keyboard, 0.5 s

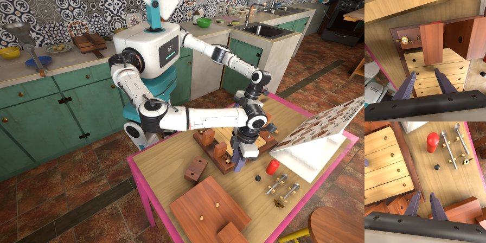R 223 600 395, 1 100 0, 5 0 -100, 32. L 272 607 631, -27 95 -16, 50 0 -86, 64. Base. Camera 678, 1 68 73, 100 -1 0

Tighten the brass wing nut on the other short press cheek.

R> a9 s6 x1
